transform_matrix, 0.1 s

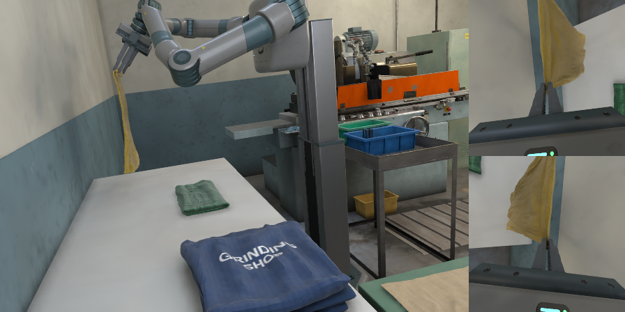R 705 -272 1335, 60 20 -77, 79 -7 60, 6. L 707 -7 1335, 60 -19 -78, -80 -5 -60, 7. Base. Camera 612 1535 1287, -20 -95 -23, -97 23 -11
right matrix: -0.065 0.794 0.605 0.705 0.978 -0.069 0.196 -0.272 0.197 0.604 -0.772 1.335; gripper: 0.006
left matrix: -0.074 -0.799 0.597 0.707 -0.979 -0.055 -0.194 -0.007 0.188 -0.599 -0.778 1.335; gripper: 0.007
base: 0.000 0.000 0.000

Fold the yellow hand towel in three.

right matrix: -0.067 0.786 0.615 0.719 0.979 -0.067 0.193 -0.272 0.193 0.615 -0.765 1.348; gripper: 0.007
left matrix: -0.075 -0.790 0.608 0.720 -0.979 -0.059 -0.197 -0.006 0.192 -0.610 -0.769 1.348
